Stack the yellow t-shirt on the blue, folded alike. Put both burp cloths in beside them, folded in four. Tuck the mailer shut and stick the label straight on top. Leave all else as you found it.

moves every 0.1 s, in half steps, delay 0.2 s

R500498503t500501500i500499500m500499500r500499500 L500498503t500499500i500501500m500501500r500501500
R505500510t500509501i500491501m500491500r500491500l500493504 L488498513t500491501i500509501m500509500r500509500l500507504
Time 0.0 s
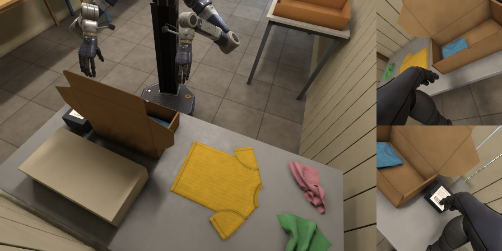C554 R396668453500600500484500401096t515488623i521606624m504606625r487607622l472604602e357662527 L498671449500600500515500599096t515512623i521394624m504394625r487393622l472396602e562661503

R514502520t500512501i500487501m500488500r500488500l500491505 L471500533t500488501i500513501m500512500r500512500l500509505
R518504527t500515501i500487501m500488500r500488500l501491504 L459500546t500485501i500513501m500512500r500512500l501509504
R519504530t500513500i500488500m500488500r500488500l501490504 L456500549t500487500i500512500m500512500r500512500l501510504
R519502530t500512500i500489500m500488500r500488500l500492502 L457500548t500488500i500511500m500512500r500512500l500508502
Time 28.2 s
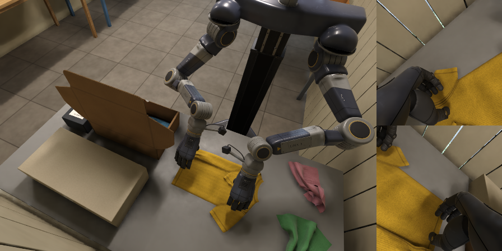C554 R509703341500600500455500411037t515521624i521573626m504573625r487573622l472575609e492673437 L550703303501600500540500592037t515479625i521427625m504427625r488427622l473425609e638638340

R482502457499512499500 L472500453
R482502460499512499500 L474502458
R487508470 L483508468
R490514481 L490514478
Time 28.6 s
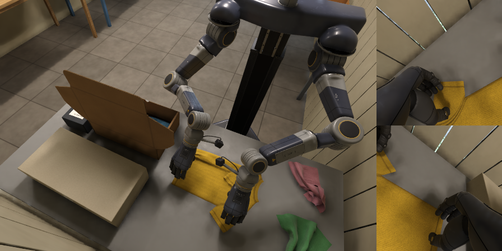C554 R505704332501600500448500414037t515521624i521573626m504573625r487573622l472575609e493670428 L544704294501600500540499592037t515479625i521427625m504427625r488427622l473425609e629637341

R494518486 L493518483
R495518488 L495518488
R498516493 L497514495
R500512500 L499512499
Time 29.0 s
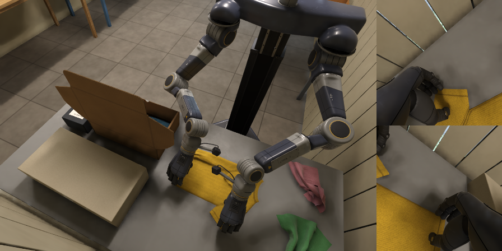C554 R503708328501600500448500415037t515521624i521573626m504573625r487573622l472575609e494669426 L542708289500600500540500592037t515479625i521427625m504427625r488427622l473425609e625639342

R503512503 L500512500
R503510503e499496499 L501510501
R501506501 L503506503
hold
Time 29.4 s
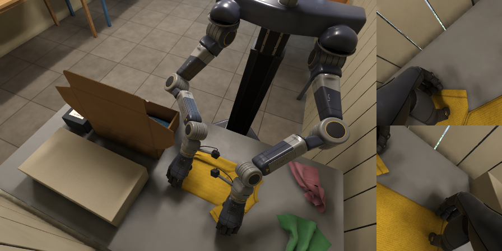C554 R503711328501600499448500415037t515521624i521573626m504573625r487573622l472575609e494670426 L541711289500600500540500591037t515479625i521427625m504427625r488427622l473425609e624641343

hold
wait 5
R501502501
R501506501 L502504504
L503506503
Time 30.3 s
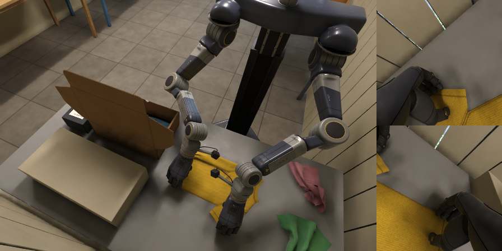C554 R503711328501600499448500415037t515521624i521573626m504573625r487573622l472575609e494669426 L542711289500600500540500592037t515479625i521427625m504427625r488427622l473425609e624641343

R500502503
L501502501
R501504501
L501504501
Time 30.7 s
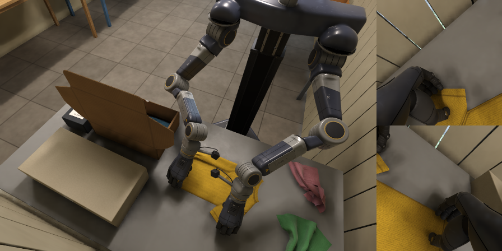C554 R503712328501600499448500415037t515521624i521573626m504573625r487573622l472575609e494670427 L542712289500600500540500592037t515479625i521427625m504427625r488427622l473425609e624641343

Rt500499500
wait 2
Rt500505500i500494500m500495500r500494500l500495500 Lt500495500i500505500m500504500r500506500l500504500
hold
Ri500493500m500495500r500494500l500495500 Lt500495500i500505500m500504500r500506500l500504500
Rt500504500i500493500m500495500r500494500l500495500 L501502501t500495500i500505500m500504500r500506500l500505500
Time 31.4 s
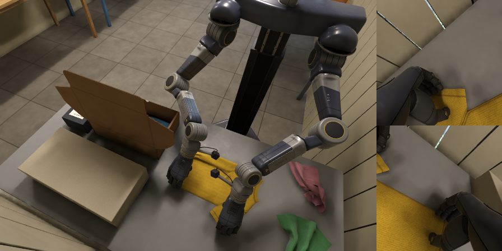C554 R503712328501600499448500415032t515523624i521570626m504570625r487570622l472572609e494670426 L542712289500600500540500592033t515477625i521430625m504430625r488430622l473427609e624641343

Rt500504500i500493499m500495500r500494500l500495500 Lt500495500i500505500m500504501r500506500l500505500
R500506503t500504500i500493499m500495500r500494500l500495500 Lt500495500i500505500m500504501r500506500l500505500
Rt500505500i500494500m500495500r500494500l500495500 Lt500495500i500505500m500505500r500506500l500505500
R499504501t500505500m500495500r500494500l500495500 Lt500495500i500505500m500505500r500506500l500506500
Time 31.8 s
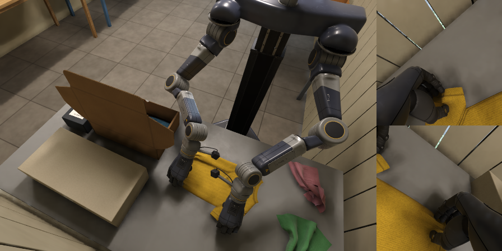C554 R503712328501600499448500415021t515526624i521561625m504564625r487562622l472566609e494670426 L542711289500600500540500592022t515473625i521436625m504435625r488438622l472433609e624641343

Rt500505500i500495500m500495500r500494500l500494500 Lt500494500i500505500m500505500r500506499l500506500
Rt500506500i500494500m500495500r500494500l500494500 Lt500494500i500506500m500505500r500506499l500506500
Rt500506500i500494500m500495500r500494500l501494500 Lt500493500i500506500m500505500r500505500l500506500
Rt500506500i500494499m500495500r500494499l501494500 L501504501t500493499i500506500m500505500r500504500l500506500
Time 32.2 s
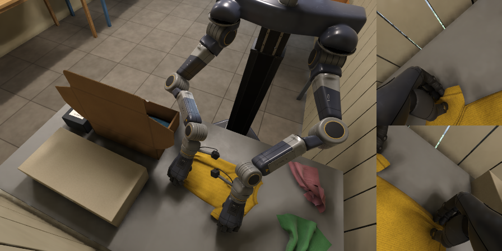C554 R503712328501600499448500415009t515532625i521555626m504556625r487554622l472558609e494670426 L542711289500600500540500592009t515466625i521443626m504442625r488446621l472441610e624641343

R501506501t500507499i500493498m500495500r500495499l500494500 Lt500493499i500506499m500505500r500505500l500506500
Rt500508499m500495500l500495500 Lt500493499i500507498m500505500l501506500
Rt500503499m500495500 Lt500497499m500505500r500503500
Rt501512497i499494498m500497499 L501504501i500502499m500506500
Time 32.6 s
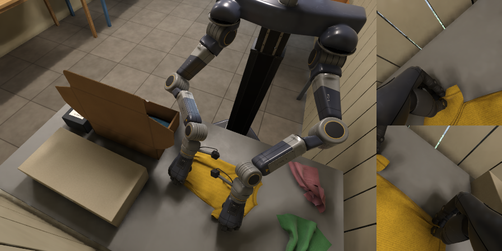C554 R503712328501600499448500415002t515534625i522551626m504552626r487548621l472551610e494670426 L542711289500600500540500592000t515463625i521448626m504447625r488451622l472448610e624641343

Rt503526490i498487494m501494496 Lt500488497i499506498m500502499
R500506503t505538482i497480491m501491495 Lt502474490i498513495m501504497
Rt505540479i497478489m501491494 Lt504462482i498520491m501507495
Rt505538480 L501502501t505460479i498522489m501510494
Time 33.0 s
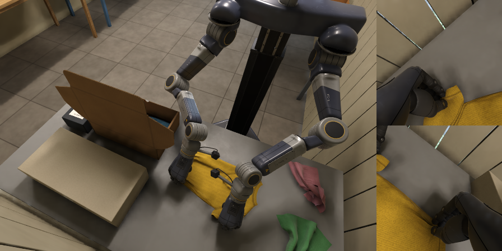C554 R503712328501600499448500415000t515537625i522551626m504549625r487547621l472549609e494670426 L542711289500600500540500592000t515462625i521448626m504450626r488453622l473451610e624641343

hold
R500506503m502492496 L501504501i499523489
hold
hold
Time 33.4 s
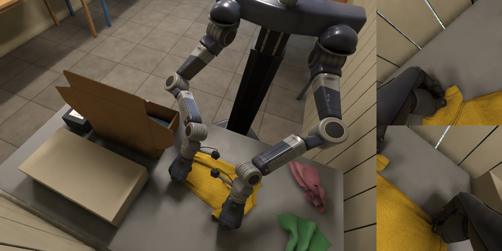C554 R503712328501600499448500415000t515538625i521551626m503548624r487547621l472549609e494670426 L542711289500600500540500592000t515461625i521447626m503450625r488453622l473451610e624641343

R499508501
Lt505461479
hold
hold
R500506503
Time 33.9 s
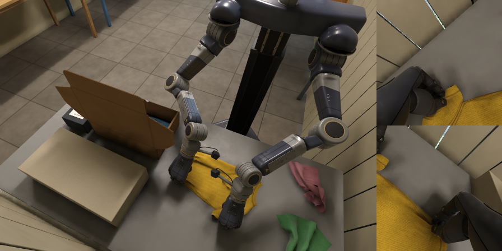C554 R503712328501600499448499415000t515538625i522551626m506549625r487547621l472549609e494670426 L542711289500600500540500592000t515460625i521447626m503450625r488453622l473451610e624641343

L501506501
hold
L501504501
hold
R500508503
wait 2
R499504501 L503494505
R499502501 L506486511
R499498501501502501500 L506478511499498501500
R500494503 L505474512
R501494501501500501500 L506476514
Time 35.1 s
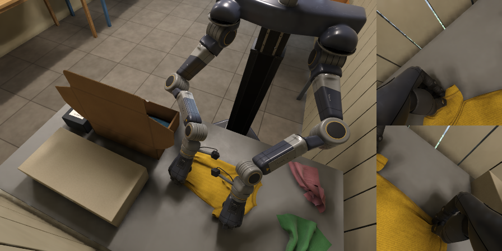C554 R503712328501600500448500415000t515538625i522551626m506549625r487547621l472549609e494670426 L542710291500600500540500592000t515460625i521447626m503450625r488453622l473451610e626641342

R501492501 L506476514
R500492503 L508476518
R500492503 L510476522
R501492501 L510478525
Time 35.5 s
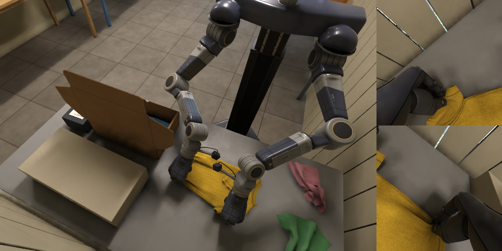C554 R503710328500600501447500415000t515538625i522551626m506549625r487547621l472549609e494669426 L544704294500600499539501592000t515460625i521447626m503450625r488453622l473451610e630639341

R501492501 L511478523e515486495
R501494501 L511476523
R500494503 L513478525
R502494504 L511484526
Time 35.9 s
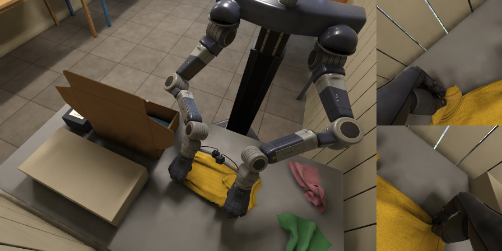C554 R503709328500600500447500415000t515538625i522551626m506549625r487547621l472549609e494669425 L545700298500600499539501592000t515460625i521447626m503450625r488453622l473451610e634636340

L511490526
R502498504500498500500 L511492526
L513492528
R502498504 L513492528
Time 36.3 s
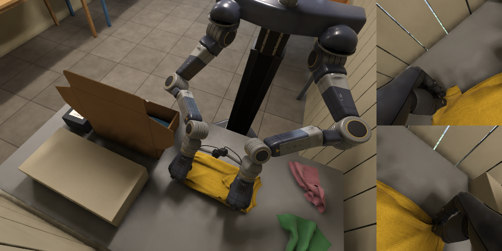C554 R503708328500600500447500415000t515538625i522551626m506549625r487547621l472549609e493669426 L548697304500600499539501592000t515460625i521447626m503450625r488453622l473451610e637636340

R503498503500498500500 L511494526
R502498504 L511500526e508496500
R502500504 L511506526
R503502505500498500500 L511508526
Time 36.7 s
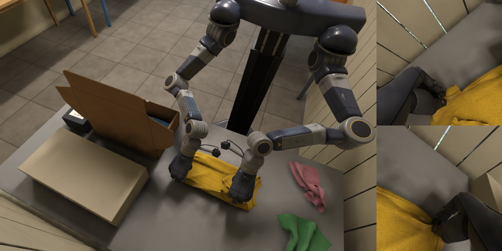C554 R503708329500600501449501414000t515538625i522551626m506549625r487547621l472549609e493669426 L551696310500600500539501592000t515460625i521447626m503450625r488453622l473451610e640636340

L511512526
R502500504 L513510525
R502502504500498500500 L513510525
R503502505 L510516525
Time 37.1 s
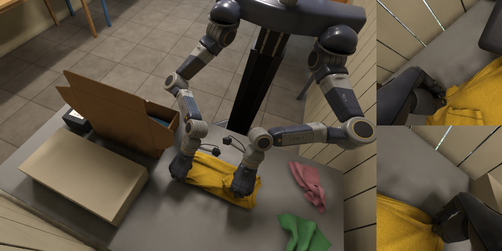C554 R504708329500600501450501414000t515538625i522551626m506549625r487547621l472549609e493669427 L553698315500600499539501592000t515460625i521447626m503450625r488453622l473451610e643637341

R503502505500498500500 L510520525
R502502504 L510522525
R502502504 L511522523e506506503
R502502504500498500500 L511524523
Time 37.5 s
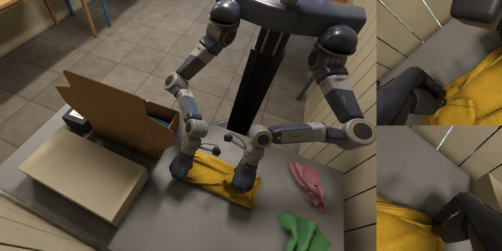C554 R504709330500600501451501413000t515538625i522551626m506549625r487547621l472549609e494670428 L555701320500600499539501592000t515460625i521447626m503450625r488453622l473451610e645641342

R502502504 L510522522
L505514515
R501500501
hold
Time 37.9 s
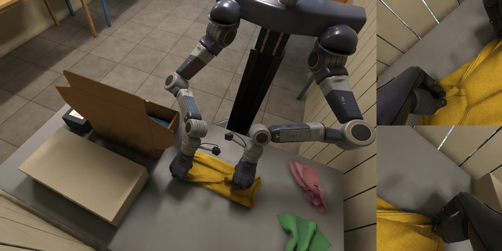C554 R504710330500600501452501413000t515538625i522551626m506549625r487547621l472549609e494670428 L557707325500600499539501592000t515460625i521447626m503450625r488453622l473451610e646643342

L501498501
hold
R502498504499498501500 L504504504501502499500
R503500505499494501500 L505510507
R504500504499496501500 L503508505
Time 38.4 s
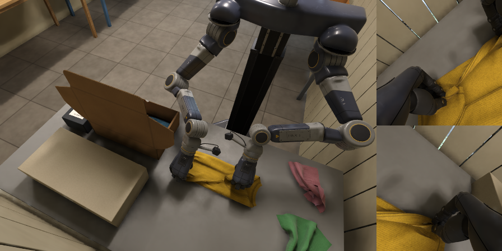C554 R504710331500600500453500412000t515538625i522551626m506549625r487547621l472549609e494670429 L557708325500600500540500592000t515460625i521447626m503450625r488453622l473451610e646643342

hold
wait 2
Rt504534484i497481491m499493496r500502501l500501500 L503500503t504465482i498521491m501507496r500498500l499499500
Rt502517492i499494496m499502498r500509501l499506500 L502500504499500501500t502483492i500507497m501498499r499492500l498493500
R500500503500500497500t500497499i499510501m499514501r499515501l499514501 L503500505t500505498i500491500m501488500r499481502l498484500
